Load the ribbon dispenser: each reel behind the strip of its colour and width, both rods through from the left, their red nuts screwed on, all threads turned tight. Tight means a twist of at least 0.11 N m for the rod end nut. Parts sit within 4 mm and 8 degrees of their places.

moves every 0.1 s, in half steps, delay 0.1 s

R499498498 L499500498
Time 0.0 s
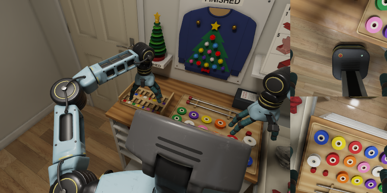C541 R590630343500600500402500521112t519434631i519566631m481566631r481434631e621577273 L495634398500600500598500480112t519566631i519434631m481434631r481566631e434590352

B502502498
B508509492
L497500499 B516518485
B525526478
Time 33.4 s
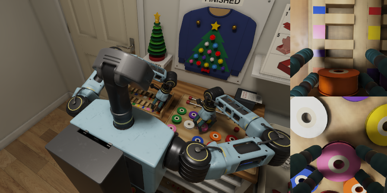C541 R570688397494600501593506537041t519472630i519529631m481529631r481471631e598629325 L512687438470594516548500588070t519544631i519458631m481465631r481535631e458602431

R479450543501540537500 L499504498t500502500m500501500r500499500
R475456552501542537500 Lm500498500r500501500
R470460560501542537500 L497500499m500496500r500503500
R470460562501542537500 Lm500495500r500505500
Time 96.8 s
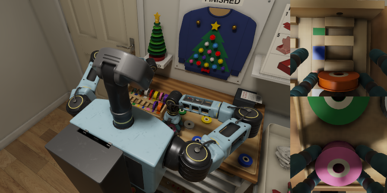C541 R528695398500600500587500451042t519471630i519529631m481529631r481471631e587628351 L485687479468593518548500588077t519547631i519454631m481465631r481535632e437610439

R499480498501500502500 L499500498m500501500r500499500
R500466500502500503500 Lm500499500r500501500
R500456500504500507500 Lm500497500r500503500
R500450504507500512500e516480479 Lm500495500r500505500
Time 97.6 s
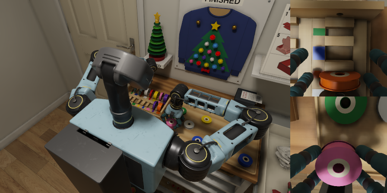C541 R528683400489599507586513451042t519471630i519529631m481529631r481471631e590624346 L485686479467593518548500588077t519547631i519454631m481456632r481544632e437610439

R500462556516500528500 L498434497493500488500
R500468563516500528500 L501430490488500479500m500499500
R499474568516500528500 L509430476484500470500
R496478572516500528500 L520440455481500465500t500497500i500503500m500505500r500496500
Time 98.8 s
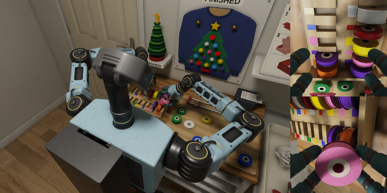C541 R521671433446579530568562461042t519471630i519529631m481529631r481471631e588632349 L500665452519598490549500587073t519545631i519456631m481455631r481545631e416606437

R462494522510500517500 L531490439485500474500
R470496516509500511500 L521492457489500481500
L511496475
L505498488
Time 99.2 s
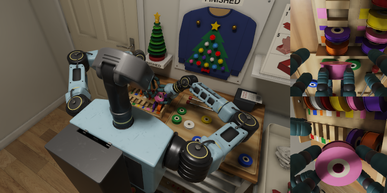C541 R514670437439572534563570465042t519471630i519529631m481529631r481471631e586636351 L506664442533593482549500587073t519545631i519456631m481455631r481545631e412608437

R499498498501502502500
hold
hold
L502510496t500495500i500504500m500505500r500495500
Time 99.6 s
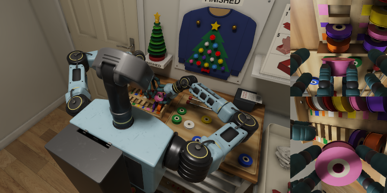C541 R514670437439571535562571465042t519471630i519529631m481529631r481471631e586636351 L506663442534592481549500587073t519545631i519456631m481455631r481545631e412609437

L505522492499500498500
L507530491t500499500i500502500m500502500r500497500
L507530491t500495500i500508500m500508500r500492500
L508528493t500495500i500510500m500505500r500495500
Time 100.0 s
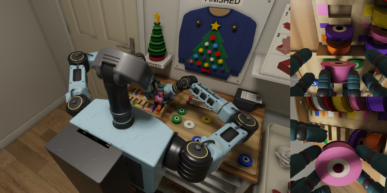C541 R514670437439571535561571465042t519471630i519529631m481529631r481471631e586636351 L507667441535592480549500587066t519541631i519459631m481459631r481541631e412610438

L507524491i500504500m500505500r500495500e511502503
L506516494t500495500i500505500m500505500r500495500
L504508495t500498500i500503499m500503500r500497500
R499498498 Lt500496499i500508498m500508499r500492499
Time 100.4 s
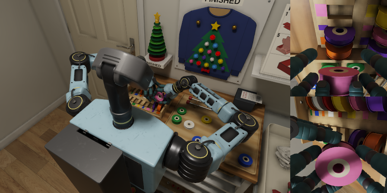C541 R514670437439571535562571465041t519471630i519529631m481529631r481471631e586636351 L508671440535592480549500587053t519535631i519466632m481464631r481536631e414610438

Rt499509498i501484496m501484496r501517495 Lt500494499i500512498m500513498r500487498
Rt500503500i500494499m500494499r500506499 Lt500493499i500512498m500514498r500486498
Rt500499500i500501500m500501500r500499500 Li500508499r500486498
Rt500497500i500503500m500503500r500497500 Lt500503501i500492501m500503500r500497500
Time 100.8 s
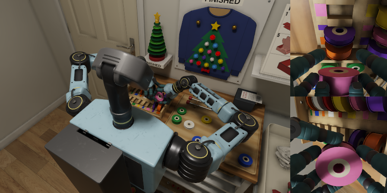C541 R514670437439571535562571465043t519471630i519530631m481531631r481470631e586636351 L508671440535592480549500587035t519528630i519477629m481466631r481535631e414610438

Rt500495500i500504500m500504500r500495500 Lr500496500
Rt500491500i500508500m500508500r500491500 Lm500504500
Ri500509500m500508500 Lm500505500r500494500
Ri500505500m500505500r500495500 Lm500506500
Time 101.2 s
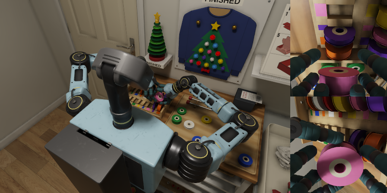C541 R514670437439571535561571465056t519464630i519536631m481536631r481464631e586636351 L508671440535592480549500587046t519532631i519469631m481465631r481535631e414610438

Rt500499501m500501500 Lr500493500
Lm500507500r500493500
R502498496i500499500r500501500 Lm500508500r500492500
R511486491t500505500i500493500m500493500r500507500 Lm500508499
R522474482t500503500i500496500m500497500r500503500 Lm500509499r500491499
R532470472498498497500t500506499i500491499m500490499r500509499
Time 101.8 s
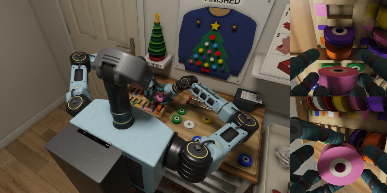C541 R515669437439571535561571465060t519462631i519538631m481538631r481462631e586636351 L508671440535592480549500587047t519532631i519468631m481465632r481535632e414610438

R541474459496498493500t499500500i500501500m500501500r500499500e522476471 L498498497m500510498r500490498
R550490440491500485500t500499500i500501500m500501500 L494498501503500505500
R559506423486500476500 L489496504506500510500m500511498r500489498
R564516408483500471500t500499500m500502500 L482494509511500519500
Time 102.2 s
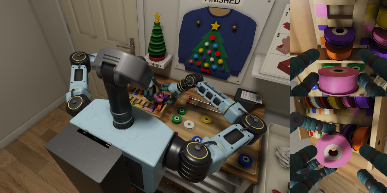C541 R521665431441574533564567464053t519465631i519535631m481534631r481466631e590633345 L508671440534592481549500587047t519532631i519468631m481465631r481535632e414610438

R569522401481500467500i500501500 L477494512515500526500m500512498r500488498
R571524397480498466500 L471496515518500531500
R573524396479498464500 L470498516520500534500m500513498r500487498
R572526394479498464500 L470502516521500539500
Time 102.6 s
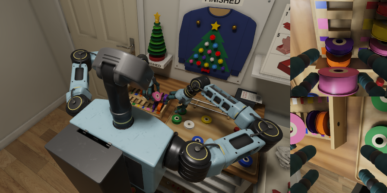C541 R533669415456586526575551458055t519464631i519535631m481536631r481464631e595629335 L504671442522597488549500587047t519532631i519468631m481465631r481535631e417607438

R572526394479500464500 L470506516521500539500m500514498
R572526394479500464500 L473510514520500537500m500514497r500486497
R573528396479500464500 L477516512519500533500m500515497
R569534401479500464500e507490445 L482516509516500528500r500485497
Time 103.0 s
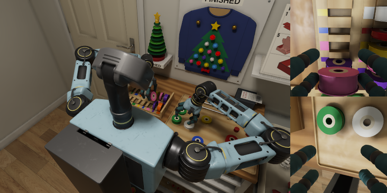C541 R547674395477596514584527453055t519464631i519536631m481536631r481464631e599626320 L498672446498600501549500587048t519532631i519468631m481465631r481534631e425602437

R562542409480500466500e504494451 L487516505512500521500m500515497
R549548426482500469500 L492510502507500512500m500516497r500484497
R536548446486500476500
R519534470491500485500 Lr500483497
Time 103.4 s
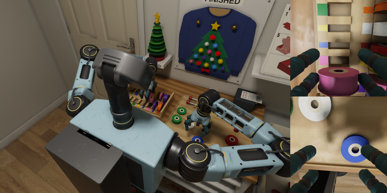C541 R557680382493600505587508451055t519464631i519536631m481536631r481464631e599625313 L496674447487599507549500587048t519532631i519468631m481466631r481535631e429601437

R508518486 Lm500517497
R501506495 Lr500482497
Lm500518497
hold
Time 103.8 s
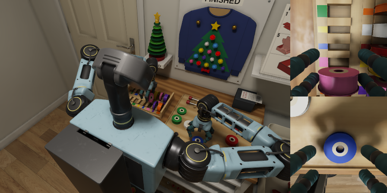C541 R560684378500600501587501451055t519464631i519536631m481536631r481464631e599626312 L496675447486599507549500587048t519532631i519468631m481466631r481534631e429601437

Lm500518496r500481496
Lm500519496
Lr500480496
L496500500m500520496
R497500499 Lr500479496
hold
Lm500521496r500478496
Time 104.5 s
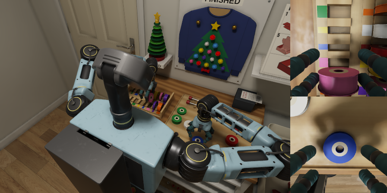C541 R560685378500600501587501451055t519464631i519536631m481536631r481464631e599626312 L496675447486599507549500587048t519532631i519468631m481466631r481534631e429601437

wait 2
R501514502 L498510497m500522495r500477495
R504530502 L498522497
R505540501 L499532498m500523495
R503542501t500505500i500495500m500495500r500505500 L499534498r500476495e509510504
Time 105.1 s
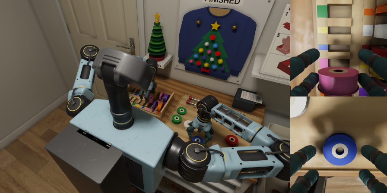C541 R560687378500600501587501451055t519464631i519536631m481536631r481464631e599627312 L496676447486599507549500587048t519532631i519468631m481466631r481534631e429602437

R500540500 L497530499499498498500m500524495e507508503
R499536498t500505500i500495500m500495500r500505500 L497524499
R499524498t500504500i500495500m500495500r500505500 L497518499r500476494
L496512500500500500500m500525494r500475494
